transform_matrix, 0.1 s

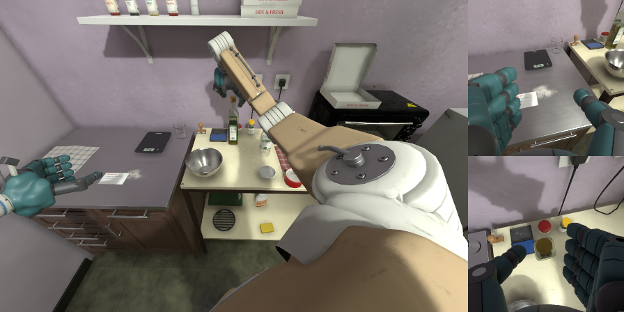R 666 -617 312, 29 -47 -83, -85 -53 0, 67, tips 0 -48 180, 43 44 183, 14 44 183, -14 44 183, -43 44 183. L 747 65 197, 52 -76 -39, -83 -56 -3, 95, tips 0 62 180, 43 -59 183, 14 -59 183, -14 -59 183, -43 -59 183. Camera 83 -61 641, 53 -51 -68, -69 -72 0
right matrix: 0.438 -0.851 0.290 0.666 -0.707 -0.525 -0.474 -0.617 0.556 0.003 -0.831 0.312; gripper: 0.067; thumb: 0.000 -0.048 0.180; index: 0.043 0.044 0.183; middle: 0.014 0.044 0.183; ring: -0.014 0.044 0.183; little: -0.043 0.044 0.183
left matrix: 0.196 -0.831 0.521 0.747 -0.337 -0.556 -0.760 0.065 0.921 -0.027 -0.389 0.197; gripper: 0.095; thumb: 0.000 0.062 0.180; index: 0.043 -0.059 0.183; middle: 0.014 -0.059 0.183; ring: -0.014 -0.059 0.183; little: -0.043 -0.059 0.183

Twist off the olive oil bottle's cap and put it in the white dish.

right matrix: 0.438 -0.851 0.291 0.671 -0.705 -0.525 -0.476 -0.624 0.558 0.003 -0.830 0.298; gripper: 0.058; thumb: 0.000 -0.043 0.180; index: 0.043 0.039 0.183; middle: 0.014 0.039 0.183; ring: -0.014 0.039 0.183; little: -0.043 0.039 0.183
left matrix: 0.196 -0.831 0.521 0.747 -0.337 -0.556 -0.760 0.065 0.921 -0.027 -0.388 0.197; index: 0.043 -0.059 0.184; middle: 0.014 -0.059 0.184; ring: -0.014 -0.059 0.184; little: -0.043 -0.059 0.184
